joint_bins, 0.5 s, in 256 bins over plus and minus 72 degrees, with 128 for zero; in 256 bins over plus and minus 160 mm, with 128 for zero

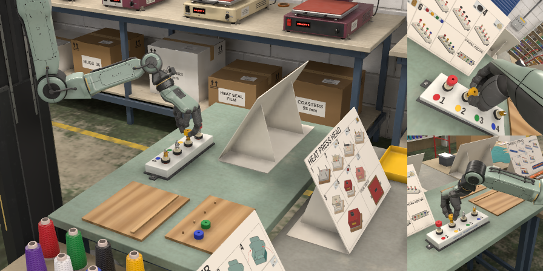R joints -44 -4 109 -24 -78 42, 456 267 98, 0 1 -100, 100 2 0, 19, tips 20 38 148, 31 76 150, 8 76 149, -13 52 67. Torso joints 836. Base. Camera 1587 -1248 988, -52 74 -43, 82 57 -2

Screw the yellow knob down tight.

116 148 105 106 85 199 9 128 128 128 128 128 128 128 128 128 128 128 128 128 128 128 128
